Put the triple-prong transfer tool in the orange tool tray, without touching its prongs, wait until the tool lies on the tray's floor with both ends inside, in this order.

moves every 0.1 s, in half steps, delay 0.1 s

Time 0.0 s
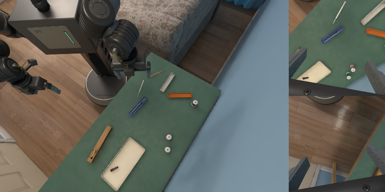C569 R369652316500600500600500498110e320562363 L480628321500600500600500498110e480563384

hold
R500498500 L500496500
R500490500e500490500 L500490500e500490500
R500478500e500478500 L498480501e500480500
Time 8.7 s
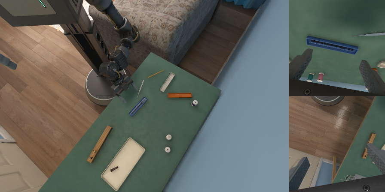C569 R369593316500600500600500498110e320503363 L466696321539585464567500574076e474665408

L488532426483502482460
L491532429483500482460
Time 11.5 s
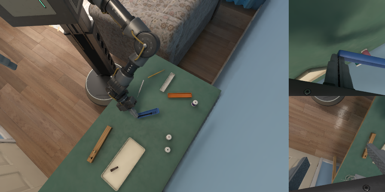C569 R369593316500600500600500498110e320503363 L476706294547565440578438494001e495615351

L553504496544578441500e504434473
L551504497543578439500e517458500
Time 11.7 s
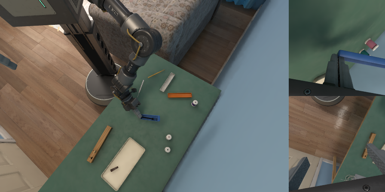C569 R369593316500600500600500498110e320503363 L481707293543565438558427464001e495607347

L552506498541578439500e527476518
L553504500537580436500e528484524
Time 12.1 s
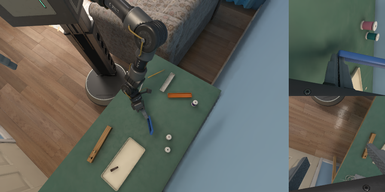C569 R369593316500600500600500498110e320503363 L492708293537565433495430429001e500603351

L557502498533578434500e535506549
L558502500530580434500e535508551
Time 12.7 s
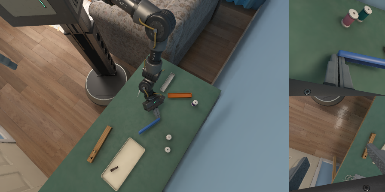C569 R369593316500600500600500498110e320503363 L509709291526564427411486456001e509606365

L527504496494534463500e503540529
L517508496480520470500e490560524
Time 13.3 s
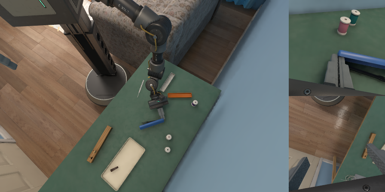C569 R369593316500600500600500498110e320503363 L513711291527542413405500470001e506622372

hold
hold
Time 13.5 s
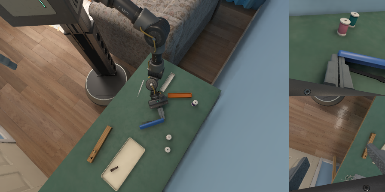C569 R369593316500600500600500498110e320503363 L513711291527541413405500470001e506623372

L500500500499500498500
hold
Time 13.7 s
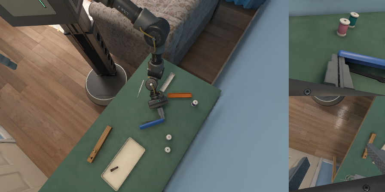C569 R369593316500600500600500498110e320503363 L513711291527541413405500470001e506623372

hold
L494498502505492514500
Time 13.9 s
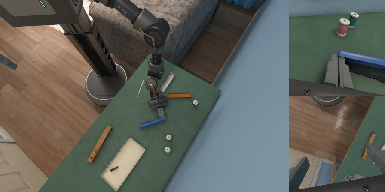C569 R369593316500600500600500498110e320503363 L513711291527541413405500470001e505624372

L483494504510482529500
L467488505516466552500
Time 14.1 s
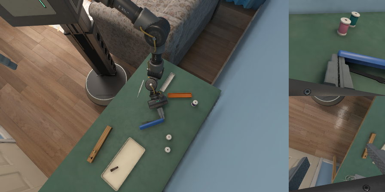C569 R369593316500600500600500498110e320503363 L511710291528546416407492465001e507621373

L451486507518450570500
L438486506503436580500
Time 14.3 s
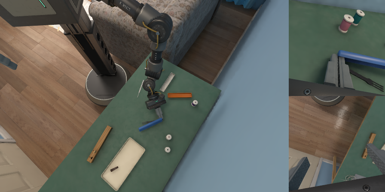C569 R369593316500600500600500498110e320503363 L505709292529560426423469444001e510615374

L434490506488424578500
L434496506475418577500
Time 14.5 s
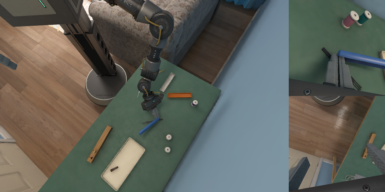C569 R369593316500600500600500498110e320503363 L501708292532563429443453432001e511615374

L436496502468416575500e482532495
L442498503465418570500e479538495
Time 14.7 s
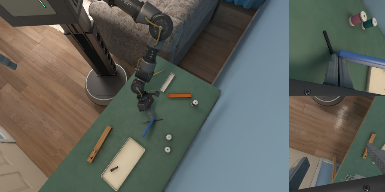C569 R369593316500600500600500498110e320503363 L494708293535565432478435427001e509618374

L439496503461416570500
L443496505460414569500
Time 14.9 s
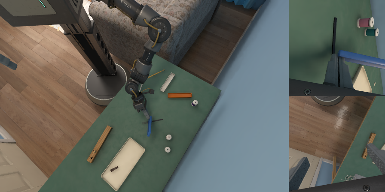C569 R369594316500600500600500498110e320503363 L488707293539565435516425435001e507623374

L443494505458414567500
L447494507456416564500
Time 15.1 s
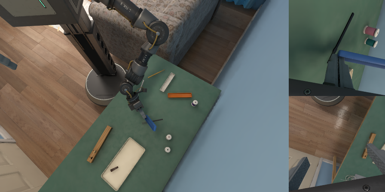C569 R369593316500600500600500498110e320503363 L482707293543565437551426456001e504629375

L448496509453416563500
L449496510451414563500
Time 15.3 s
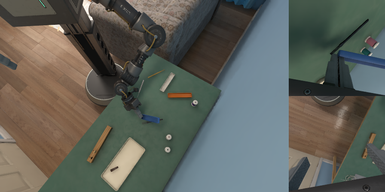C569 R369593316500600500600500498110e320503363 L477706294546566440575435487001e500635377

L449498510450416558500
L450498512449416556500
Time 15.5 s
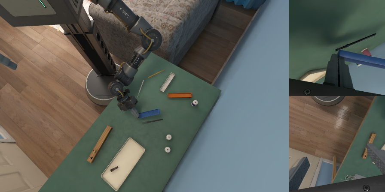C569 R369593316500600500600500498110e320503363 L472706295550566443586453521001e495641376

L452500511449418554500
L459508511454430546500
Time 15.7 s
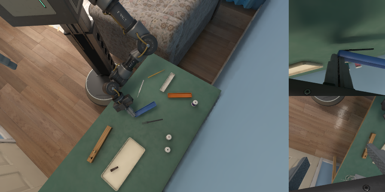C569 R369593316500600500600500498110e320503363 L467706297553566447582476552001e490643372

L465516509463444535500
L482524505477468520500
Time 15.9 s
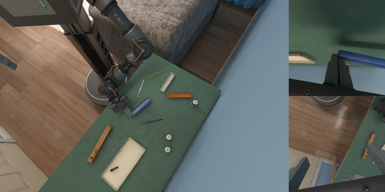C569 R369593316500600500600500498110e320503363 L463708298555566449569498573001e486644367

L491526501
L501520502500498500500
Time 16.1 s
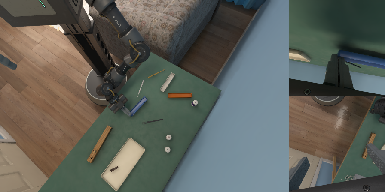C569 R369593316500600500600500498110e320503363 L463711298555566449567501574001e483646368

L501508502502500499513
L500502500
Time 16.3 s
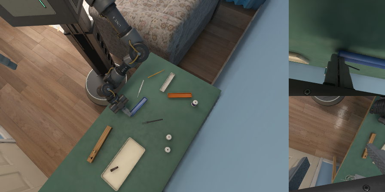C569 R369593316500600500600500498110e320503363 L463712298556566450567500574001e483647368

hold
hold
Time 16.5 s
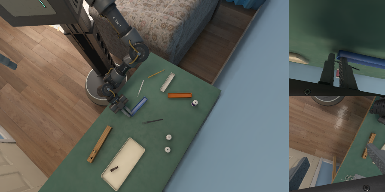C569 R369593316500600500600500498110e320503363 L463712298556566450567500574014e482647368

hold
hold
L504480499499498503500
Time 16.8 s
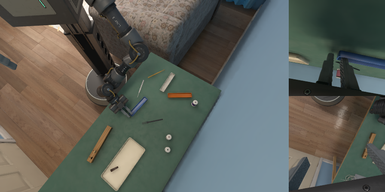C569 R369593316500600500600500498110e320503363 L463712298556566450567500574014e483647368

L513464498501494504500
L530460494501488512500
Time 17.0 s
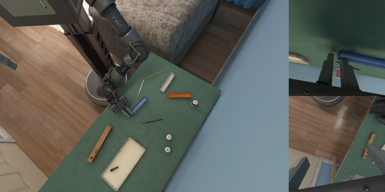C569 R369593316500600500600500498110e320503363 L464708298555567450566501575014e484646368

L545468491502480518500
L559474491505476521500
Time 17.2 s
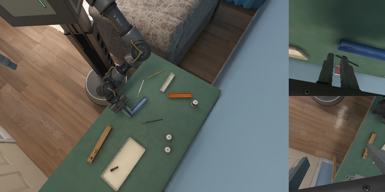C569 R369593316500600500600500498110e320503363 L466706297554570453563503578014e485649374

L565474489505472521512
L578484486504464524500
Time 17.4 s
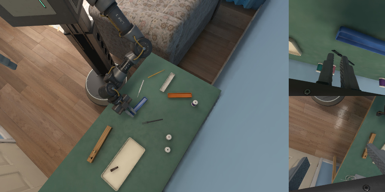C569 R369593316500600500600500498110e320503363 L474702296552576461553507584014e482654380

L591492481506452527500
L600502483509446530500
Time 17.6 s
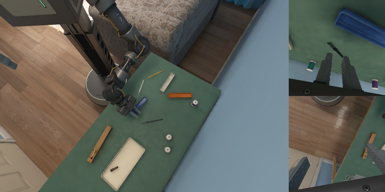C569 R369593316500600500600500498110e320503363 L481701295551580468543509590026e475659381

L610506481513434530500
L610512481516424530500
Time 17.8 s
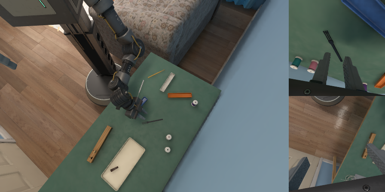C569 R369593316500600500600500498110e320503363 L494702293546588485517508598026e469660375

L587510482515436522500
L555506489511454512500
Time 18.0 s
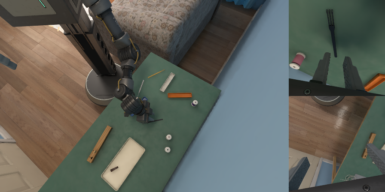C569 R369593316500600500600500498110e320503363 L503704292540591497496504600026e466654363

L525502495506478505500
hold
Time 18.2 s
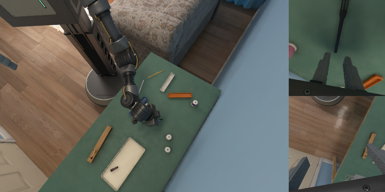C569 R369594316500600500600500498110e320503363 L508705291536593507483500598026e466651358

hold
L499496498499500498500
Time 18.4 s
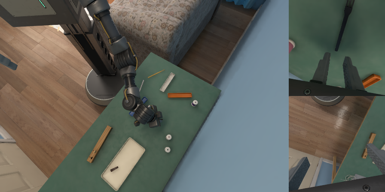C569 R369593316500600500600500498110e320503363 L508704291536593507482500598026e465651358

hold
L502508499
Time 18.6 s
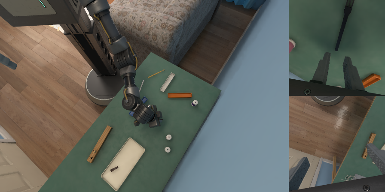C569 R369593316500600500600500498110e320503363 L507704291536593506482500598026e465651358

L502524499
L502536499501498497500
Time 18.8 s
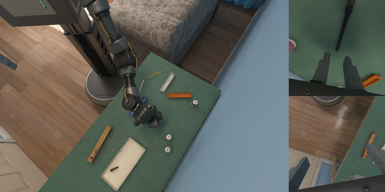C569 R369593316500600500600500498110e320503363 L508706290536593507482500598026e465651357

L500540500
L500534500
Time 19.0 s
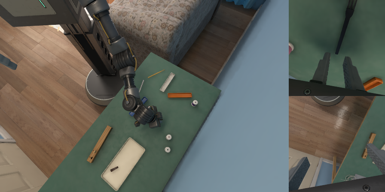C569 R369593316500600500600500498110e320503363 L508709290537592507481500598026e463651356

L500524500
L500514500
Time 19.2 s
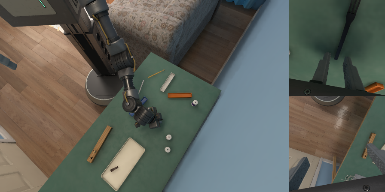C569 R369593316500600500600500498110e320503363 L508713290538592507481500598026e461651356

L498510501
hold
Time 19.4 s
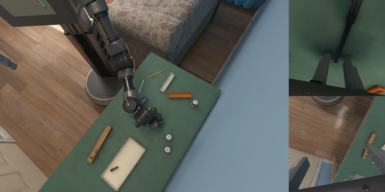C569 R369593316500600500600500498110e320503363 L508714290538592507481500598026e461651355

L500502500
hold
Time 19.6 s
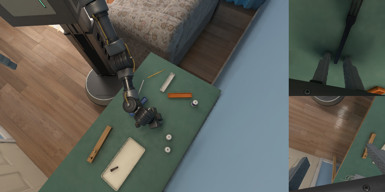C569 R369593316500600500600500498110e320503363 L508714290538592507481500598026e461651355

L500502500501500502474
hold
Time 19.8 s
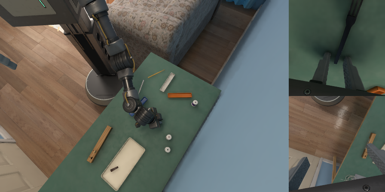C569 R369593316500600500600500498110e320503363 L508714290537592507481500598026e461651355

hold
hold
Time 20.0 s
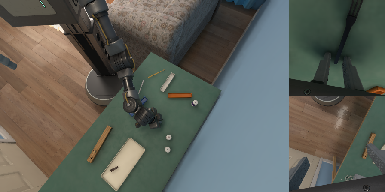C569 R369593316500600500600500498110e320503363 L508714290537593507481500598006e461651355

L499502503500500500500
hold
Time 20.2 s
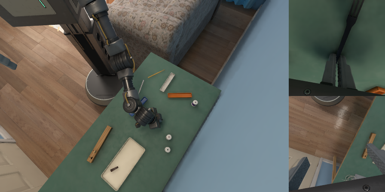C569 R369593316500600500600500498110e320503363 L508714290537593507481500598006e461651355

hold
hold
L504486502
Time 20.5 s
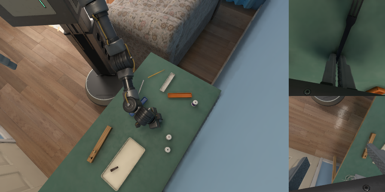C569 R369593316500600500600500498110e320503363 L508714290537593507481500598006e461651355

L510466508500502500500
L536444521499504498500
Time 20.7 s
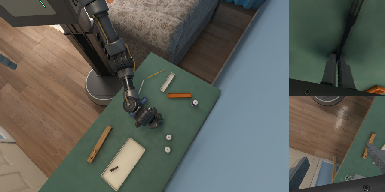C569 R369593316500600500600500498110e320503363 L509711291537593507482500598006e463651357

L563436539499508496500
L589444553501512494500
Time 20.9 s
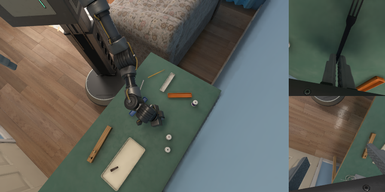C569 R369593316500600500600500498110e320503363 L516703296539592505486501599006e468652362

L605464562501514494500
L614482568501514494500
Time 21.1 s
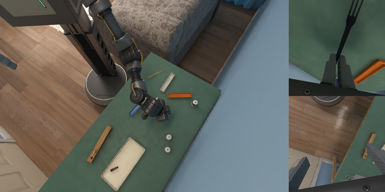C569 R369593316500600500600500498110e320503363 L528700302541591503491501600006e474653367

L611492567502514492500
L605496562500514490500
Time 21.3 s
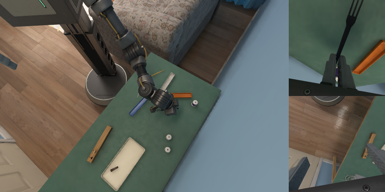C569 R369593316500600500600500498110e320503363 L536700307543590502494500600006e477654372

L595500559502514492500
L571502544501510494500
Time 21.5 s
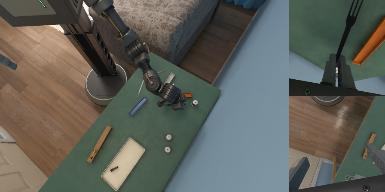C569 R369593316500600500600500498110e320503363 L548700315546589500500500600006e479654376

L546502529
L520502511499502498500
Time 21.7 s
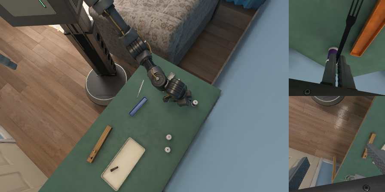C569 R369593316500600500600500498110e320503363 L551700317546589499502500600006e480654377

hold
hold
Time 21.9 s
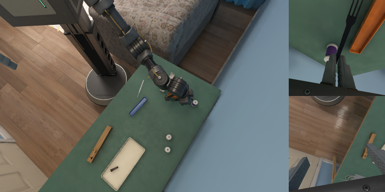C569 R369593316500600500600500498110e320503363 L552700317546589499502500600006e480654378

hold
hold
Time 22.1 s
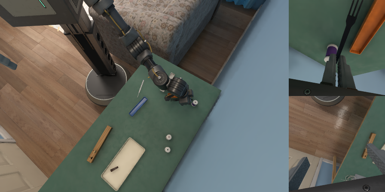C569 R369593316500600500600500498110e320503363 L552700317547589499502500600006e480654378

L500502514
L500508532
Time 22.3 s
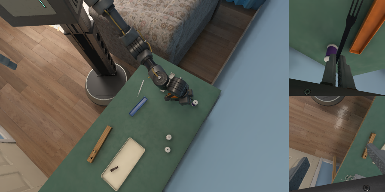C569 R369593316500600500600500498110e320503363 L552700318547589499502500600006e480655378

L498520554500502500500
L499528566502504499500
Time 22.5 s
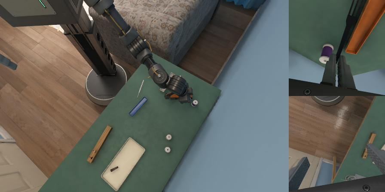C569 R369593316500600500600500498110e320503363 L552702322546589498502500600006e479657383

L499534549
L499534520
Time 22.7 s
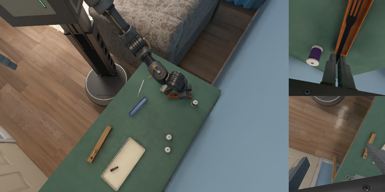C569 R369593316500600500600500498110e320503363 L552705329547588498504500600006e477660387

L501528502
L499520498
